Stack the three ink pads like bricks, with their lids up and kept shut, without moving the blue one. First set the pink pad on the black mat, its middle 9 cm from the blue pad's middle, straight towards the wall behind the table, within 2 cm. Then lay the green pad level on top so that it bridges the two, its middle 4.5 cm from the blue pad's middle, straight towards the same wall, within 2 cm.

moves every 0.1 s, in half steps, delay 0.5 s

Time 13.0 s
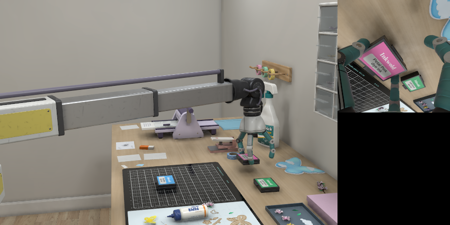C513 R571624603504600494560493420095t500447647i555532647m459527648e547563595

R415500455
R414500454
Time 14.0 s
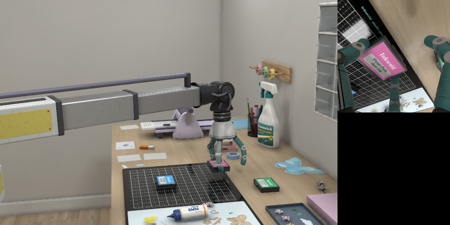C513 R541624587504600494559493420095t500446647i555532647m459527648e517563579

R484500490
R495500497
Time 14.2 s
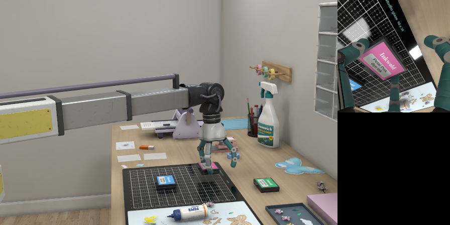C513 R532624582504600494559493420095t500446647i555532647m459527648e508563574

hold
hold
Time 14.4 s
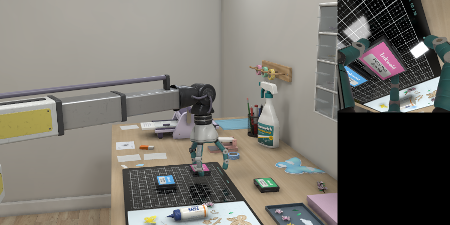C513 R527624579503600493559493419095t500446647i555532647m459527648e501563571

R500504500
R500518500e499518498
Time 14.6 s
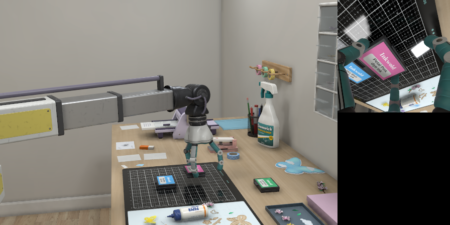C513 R521624576503600493559493419095t500446647i555532647m459527648e497563569

R500532500e499532498
R500538500e499538498
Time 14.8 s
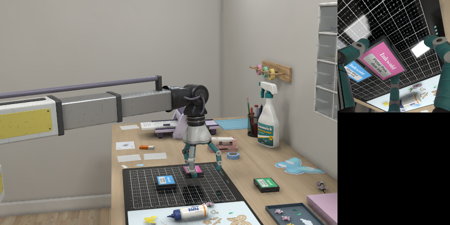C513 R521624576503600493559493419095t500446647i555532647m459527648e497563568

R500530500e499530498
R500514500e499516498
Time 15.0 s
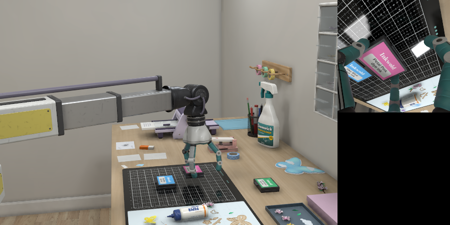C513 R521624576503600493559493419095t500446647i555532647m459527648e497563568

hold
R500502500499500498500
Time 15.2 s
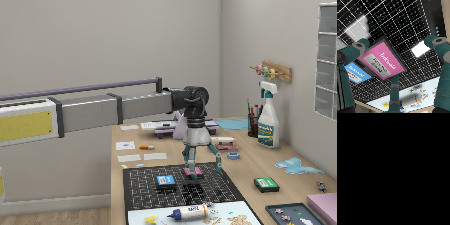C513 R521626576503600493559493419095t500446647i555532647m459527648e497564568

hold
hold
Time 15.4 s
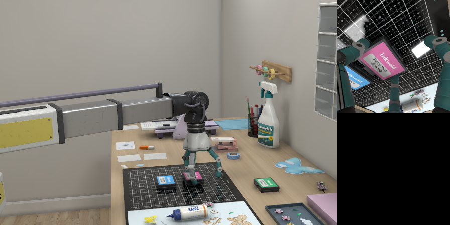C513 R521631576503600493559493419095t500446647i555532647m459527648e497568568

Rt500508500m508491499
Rt500503500m502496500
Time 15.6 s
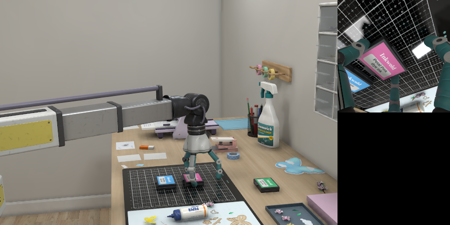C513 R521631576503600494559494419095t500447647i555532647m459527648e497570568

Rt500499500m499500500
Ri501501500
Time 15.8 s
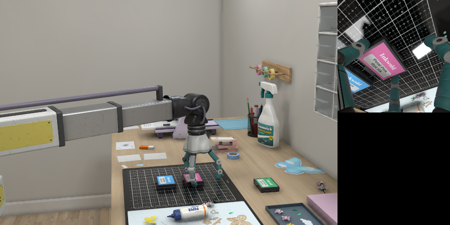C513 R521632576503600495559494419095t500447647i555532647m459527648e497570567

Rt500498500m500499500
Ri502501500m500499500
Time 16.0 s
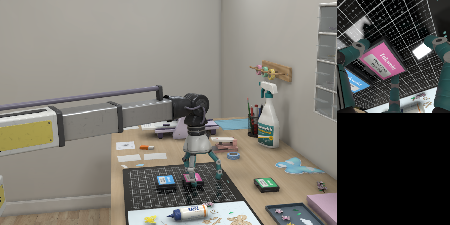C513 R521632576503600495559495419095t500447647i555532647m459527648e497570567

Rt500496500i503502500m498500500
Rt500489501i507503500m491503500
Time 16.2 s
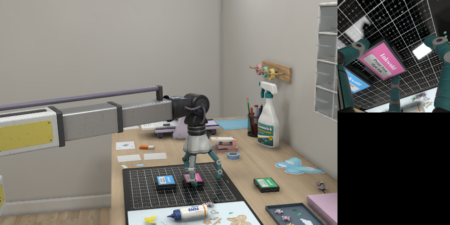C513 R521632576503600495559495419096t500447647i555532647m458529648e497570567

Rt500485500i509505499m483506498
Rt500480499i510506499m483506498
Rt500479498i508505500m489504499
Rt500484498i504502500m496502500
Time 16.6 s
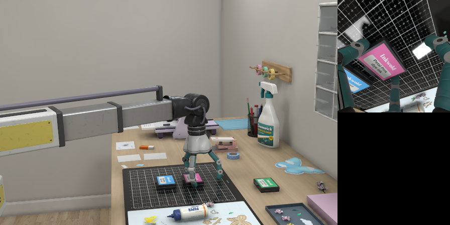C513 R521632576503600495559494419098t500446646i556533647m457529648e497570567

Rt500491498i500499500
Rt500497499i498499500
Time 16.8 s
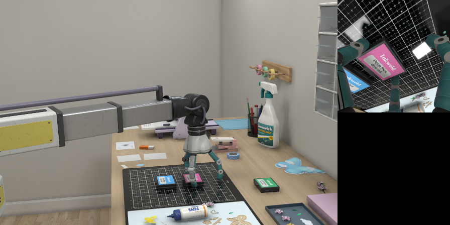C513 R521632576503600495559494419103t500445646i559535647m454530648e497570567

Rt500501500i498499500
Rt500503501i498499500
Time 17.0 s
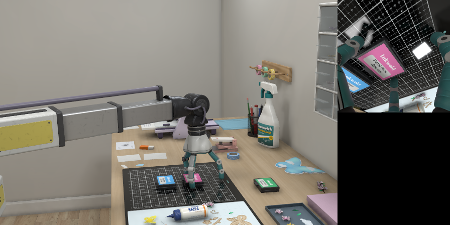C513 R521632576503600495559494419124t500434646i566538647m442534647e497570567

Rt500505502i498499500
Rt500506502i498499500
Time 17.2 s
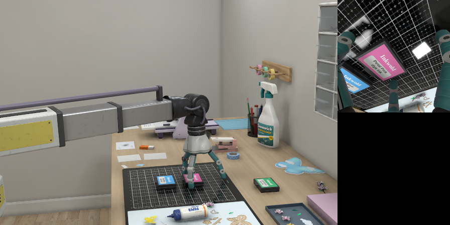C513 R521632576503600494559494419139t500422645i570541647m437536647e497570568

R502500499499500498500t500507502i498499500
R499498498501500492500t500508502i498499500
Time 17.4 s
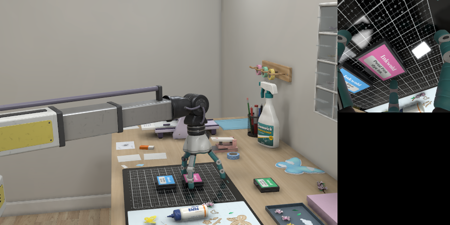C513 R521632576503600494559493419139t500419644i569540647m438536647e497570568

R499498498502500483500t500509503i497499500
R496494498503500472500t500510503i498499500
R496490498504498463500t500511503
R494484499503498459500t500512503
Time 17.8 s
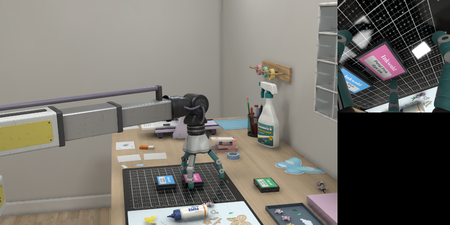C513 R520632576503600494559493419136t500420645i566538647m438536647e497570568

R496476498502500458500t500513503
R493470498502500458500t500510502
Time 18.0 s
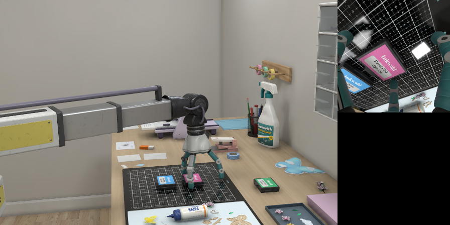C513 R520632576505600495559493419134t500421645i565537647m438536647e495570567

R493464498503498459500t500500499
R505458493504498461500t500495499
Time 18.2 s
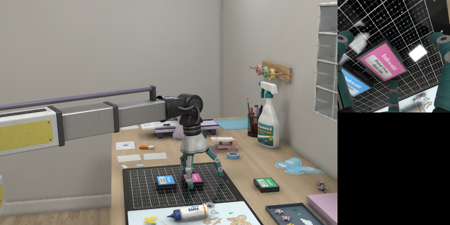C513 R520631576513599498558490419133t500422645i563537647m438536647e490570566

R524456488505498462500t500494499
R553458483505500465500t500496499
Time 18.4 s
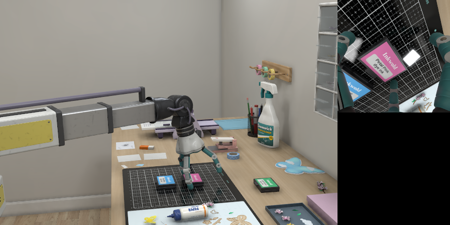C513 R520630576523597501557487419131t500424646i563536647m438536647e482570563

R580460479506500469500
R595466475506500475500
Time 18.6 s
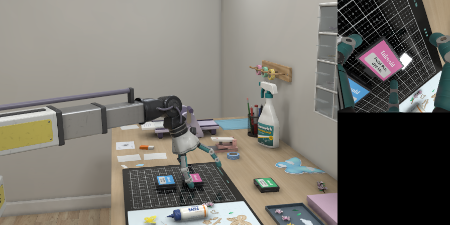C513 R520628576537593501554479419125t500433648i563536647m438536647e473570562

R597470473503500482500
R598476475502500486500
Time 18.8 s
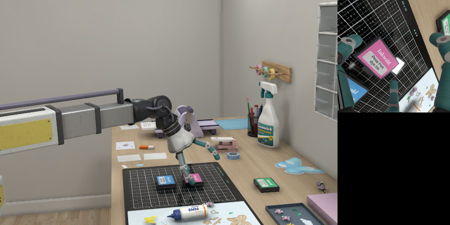C513 R520622575553584503551471419125t500432647i563536647m438536647e466570560

R596482476501500489500
R588490478
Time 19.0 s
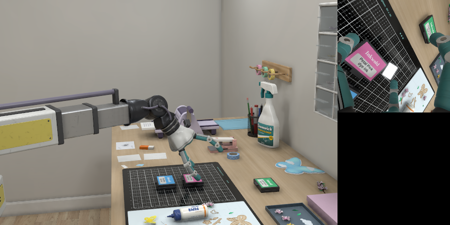C513 R525617574564577505547467418128t500429647i563536647m438536647e465570557

R576496482
R557498488
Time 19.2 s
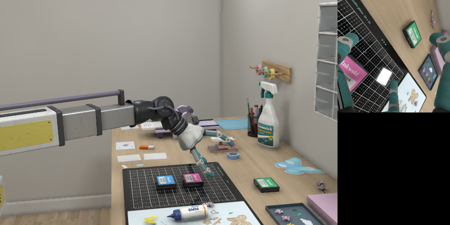C513 R536614571571570507543464417128t500428647i563536647m438536647e471570555

R539500491
R521498494
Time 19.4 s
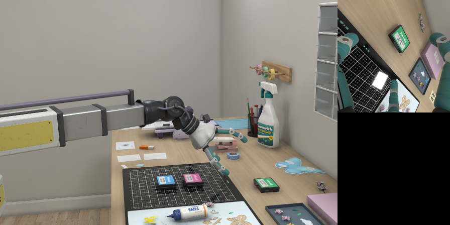C513 R547611568574567507542463417128t500428647i563536647m438536647e479570552

hold
hold
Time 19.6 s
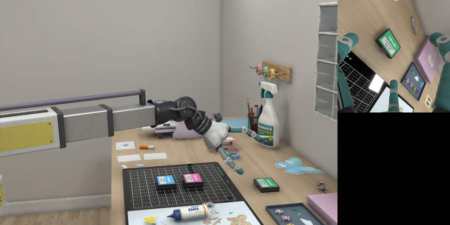C513 R556610566576565508541462417128t500428647i563536647m438536647e487570551

hold
R514512502499502506500t500503500m501499500
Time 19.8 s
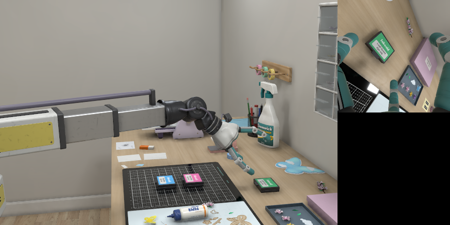C513 R562610564576565507541462417128t500428647i563536647m438536647e494570550

R528524503498502514500t500506500i497498500m504498500
R543536506496500524500
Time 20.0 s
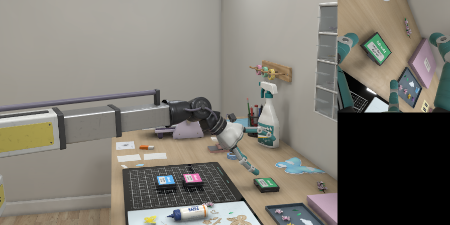C513 R566610563576565507541462417128t500428647i563536647m438536647e496570549

R549542507494500531500i497498499m504498500
R545544505493502536500i497498499m504497500
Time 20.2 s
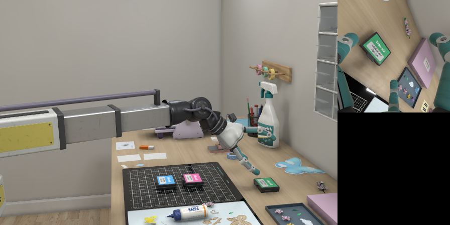C513 R566610563576564507541462417128t500428647i563536647m438536647e496570549

R537542504493502536500t500501500i497498500m503498500
R525538503494502533500t500502500i497498500
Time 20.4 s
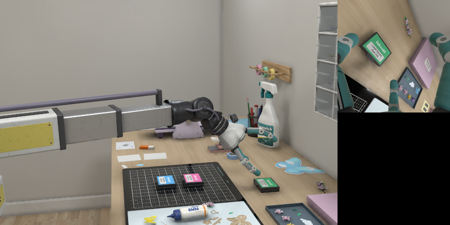C513 R568611563574567507541463417126t500430646i562536647m438536647e497570550

R517536502494502533500t500503501i493496501m506496501
R511530501495500535500t500499500i499499500m501500500
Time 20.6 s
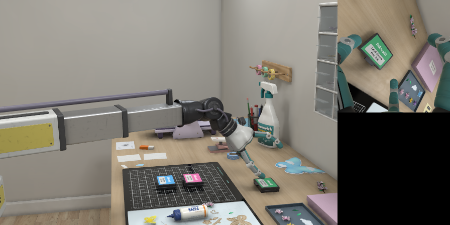C513 R572616564568573506545465417120t500434646i560535647m441534647e505570551

R510524502495500535500t500501500i498499500m502499500
R508520501494502533500t500500499i502501500m498501500
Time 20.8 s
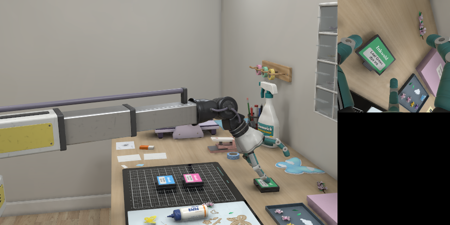C513 R577621564557582503548470418116t500434647i558533646m443533647e516570553

R506518501494502533500m498501500
R506512501494502531500
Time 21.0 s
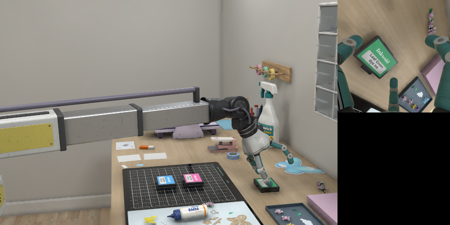C513 R579624565549587502551473418114t500435647i557533647m444532647e525570555

R506506501494500525500
R503502500498500520500
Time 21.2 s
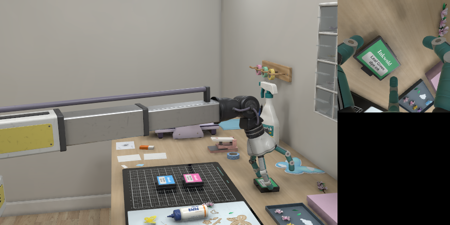C513 R580628565535594499554479419109t500436647i554531647m447531647e533570556

R503502500498502514500
R502500499498502507500
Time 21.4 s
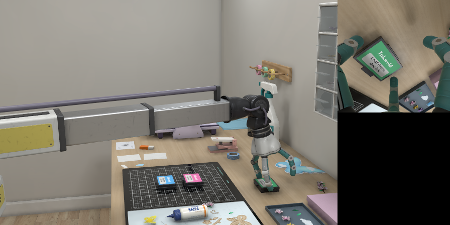C513 R580630565523597497556484419110t500436646i554531647m446531647e541570558

hold
hold
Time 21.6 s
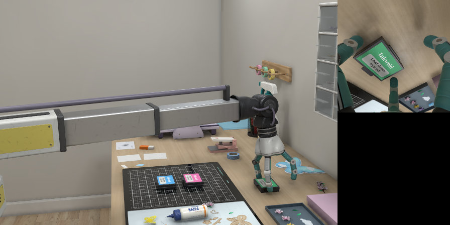C513 R580631565512599495557489419111t500436646i555532647m445532647e548570560

hold
hold
